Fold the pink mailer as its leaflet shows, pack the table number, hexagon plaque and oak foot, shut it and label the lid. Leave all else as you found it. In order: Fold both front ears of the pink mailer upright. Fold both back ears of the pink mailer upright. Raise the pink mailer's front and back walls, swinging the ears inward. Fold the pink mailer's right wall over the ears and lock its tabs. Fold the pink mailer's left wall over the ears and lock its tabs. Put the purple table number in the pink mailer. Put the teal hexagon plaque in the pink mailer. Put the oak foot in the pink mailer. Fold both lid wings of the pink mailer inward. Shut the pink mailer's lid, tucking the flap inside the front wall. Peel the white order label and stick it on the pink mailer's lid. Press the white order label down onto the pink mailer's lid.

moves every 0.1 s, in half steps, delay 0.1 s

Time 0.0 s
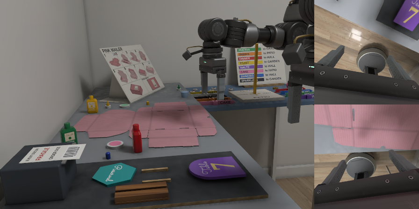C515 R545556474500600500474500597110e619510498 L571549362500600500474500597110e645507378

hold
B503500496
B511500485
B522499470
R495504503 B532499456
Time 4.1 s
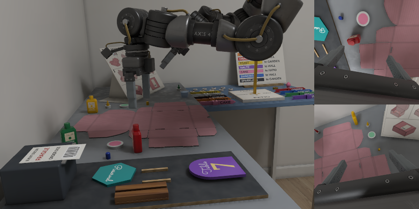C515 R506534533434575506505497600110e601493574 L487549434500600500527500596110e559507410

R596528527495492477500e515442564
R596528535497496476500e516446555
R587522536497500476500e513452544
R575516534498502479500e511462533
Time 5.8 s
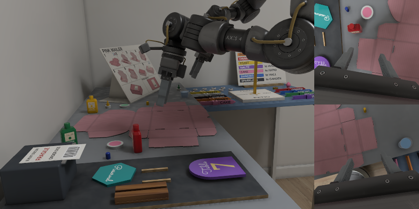C515 R537550544456590500501500600063e610478592 L504553437468594489511515598059e571513384

R498546499500498500460 L618538510519492512460
R500548500500500500466 L623538510520490504470
R501536503 L601530507516492501500
R501516503 L554516501509496499500
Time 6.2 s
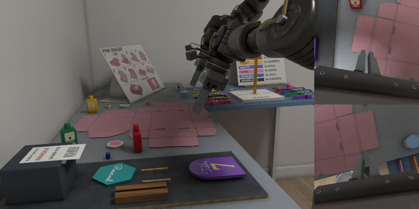C515 R537559544457590500500500600013e612482590 L526559439456590497504506600008e561505364

R500504500
R501500498
hold
hold
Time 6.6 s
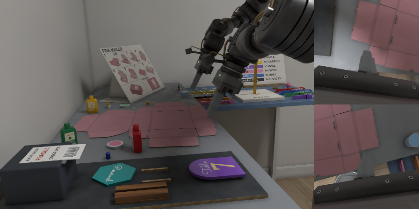C515 R537562544456590500501500600000e613483589 L536562439456590500501500600000e558502362

R499526496 L494526498
R497554491500502500500e496522480 L490554497
R495566488e493526475 L487564496500502500500
R494562492502502501500e494526473 L487562496
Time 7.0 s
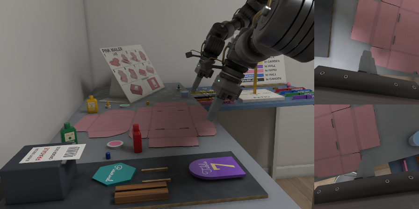C515 R537568543456590500501500600000e613486587 L535568439456590500501500600000e556502363

R499546491 L492546498
R501530496 L500530500e488498511
R501518498 L503518503e491498510
R501512496 L503512505
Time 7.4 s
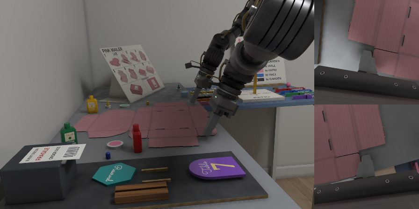C515 R536578542456590501502499600000e612490582 L533578439456590501502500600000e552501366

R501506496
L499504502
hold
hold
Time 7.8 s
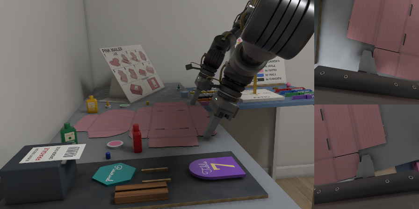C515 R536579541456590502502499600000e612491581 L534579439456590500502500600000e552501367

R501504492498500499500
R502502488 L499504504
R500502481 L500502506
R498500479 L499500510
R499494483494500498500 L499500516
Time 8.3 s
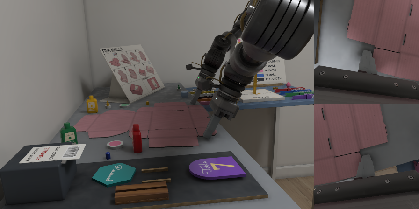C515 R536579540456590502503499600000e612491581 L534579439456590500502501600000e552501367

R499484496492500499500 L500500519
R500472494485498501500 L502492520506502500500
R500464485480498502500 L501482515511502499500
R500458475479500500500 L500470515517500499500
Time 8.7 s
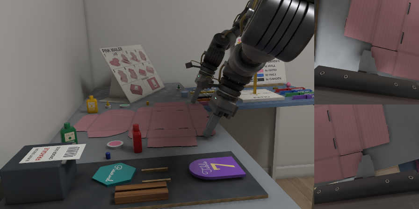C515 R536576539456590497503504600000e613490582 L534579441456590501502500600000e553502368

R500458473481500500500 L501462515521500498500
R501476492487498500500 L502458521521502498500
R501500517 L499458523519500500500
R500526532508500501500 L499474504513500500500
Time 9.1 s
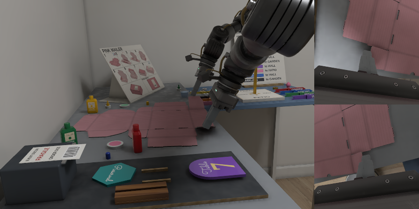C515 R536569536456589487502516599000e614487586 L534572443457589512502488599000e551499363

R502544534519500500500e495510490 L498496479502500501500
R503544518521500498500e489514482 L499526464489500501500e496494492
R498532499517500499500 L498546466481500500500e504508514
R499518489510500501500 L499544483479500500500
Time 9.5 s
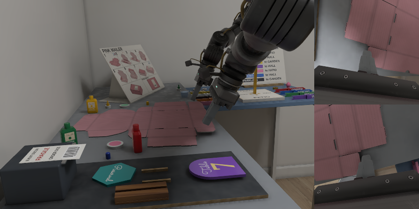C515 R536576542456590496502506600000e613489584 L534571441456589513502486599000e550497360

R500508485 L502534501483500501500
R502502488 L503518511489500501500
R500498485 L500506515
R499490485496500501500 L501502509
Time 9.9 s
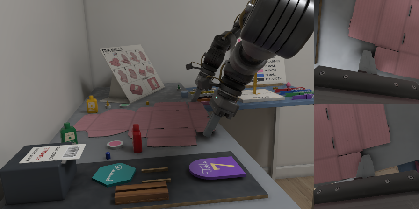C515 R536579539456590500502501600000e612491581 L534578440456590502502498600000e552501366

R498478487490500499500 L499502502
R499470483484500499500
R500466475479500502500
R503468463472500502500
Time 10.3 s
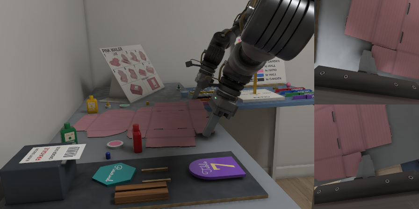C515 R536575537456590494503508600000e613490582 L534579440456590502502499600000e552501367

R506472449470498501500
R505478437471498499500
R500482435473500500500
R499496437472500502500e498512487
